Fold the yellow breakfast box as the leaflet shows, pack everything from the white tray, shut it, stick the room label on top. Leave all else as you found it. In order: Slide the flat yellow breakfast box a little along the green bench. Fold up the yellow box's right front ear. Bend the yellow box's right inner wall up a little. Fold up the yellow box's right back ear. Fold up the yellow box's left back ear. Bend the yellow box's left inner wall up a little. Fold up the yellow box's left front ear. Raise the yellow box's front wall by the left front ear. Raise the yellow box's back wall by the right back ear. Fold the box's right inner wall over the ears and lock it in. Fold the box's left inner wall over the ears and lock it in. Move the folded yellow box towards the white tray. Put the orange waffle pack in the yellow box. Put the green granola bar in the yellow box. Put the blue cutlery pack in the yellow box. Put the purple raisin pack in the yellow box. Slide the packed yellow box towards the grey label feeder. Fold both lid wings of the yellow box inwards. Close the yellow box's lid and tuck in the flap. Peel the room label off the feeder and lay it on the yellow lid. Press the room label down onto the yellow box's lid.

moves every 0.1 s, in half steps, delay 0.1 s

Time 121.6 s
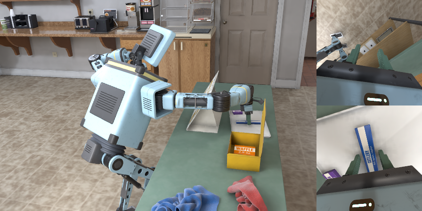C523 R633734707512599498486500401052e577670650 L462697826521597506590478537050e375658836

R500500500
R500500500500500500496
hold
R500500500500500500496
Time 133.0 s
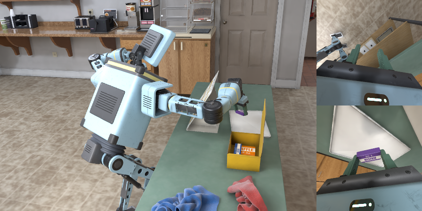C523 R616709689529594519444501583061e560669615 L462697826521597506590478537050e375657836

R478496398497550498500
R474498395499550494500e436496442
R473500394500548493500
R476500394501546491500
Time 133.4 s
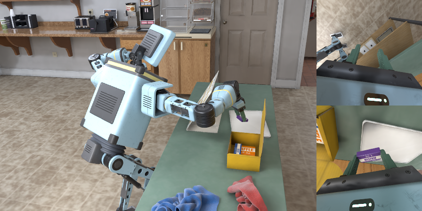C523 R611707667536593504479504598061e547667603 L462697826521597506590478537050e375657836

R484504392501540491500
R493506393501534491500e424500458
R501508392501530491500e432504468
R507510394501526491500e438502474
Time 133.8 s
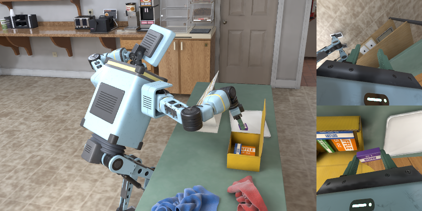C523 R607708644542591493509503600061e530666592 L462697826521597506590478537050e375657836

R514522405503522492500e454504483
R519536423502518494500
R519560450501510496500
R517574475499504497500
